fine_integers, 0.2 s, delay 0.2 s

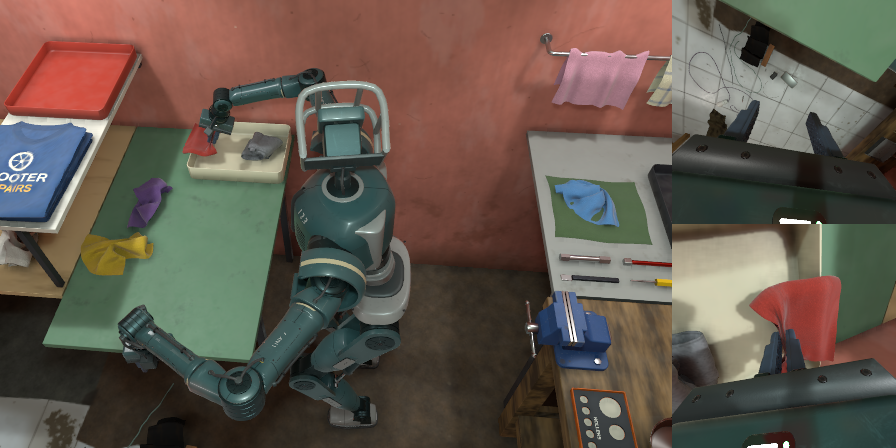R 529 -512 873, 36 -7 -93, 93 5 35, 8. L 458 361 942, 0 0 -100, -98 -18 0, 66. Base. Camera -42 918 2274, 6 -61 -79, -100 -8 -1
52872,-51182,87260,19521,20255,2813,794,45781,36140,94211,-24070,20161,-39,6598,0,0,0

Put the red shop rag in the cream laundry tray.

50805,-51175,84857,19863,20606,2303,731,45773,36145,94211,-24070,20160,-39,6598,15,2,0
